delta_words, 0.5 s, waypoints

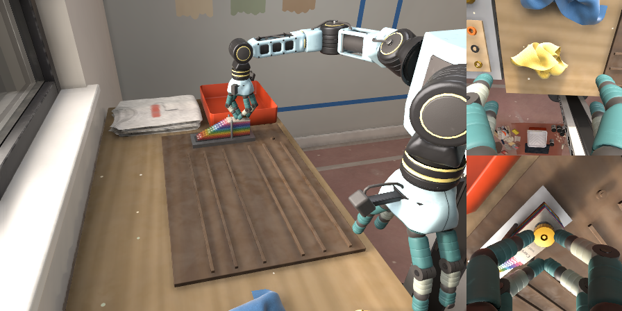R 21 524 1088, 0 100 -1, 87 -1 -49, 20, tips 19 -18 130, 19 18 131, -19 6 127, -19 -6 127. L 215 362 313, 0 100 0, -25 0 97, 112, tips 19 66 131, 19 -66 131, -19 -66 131, -19 66 131. Base. Camera 1434, -1 54 84, 100 1 0

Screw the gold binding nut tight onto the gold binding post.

R left 9 away 14 tipaway 1 cw 54 close 16t500520492i500470484m500482490r500518490 L right 0 tipaway 0 B500500500
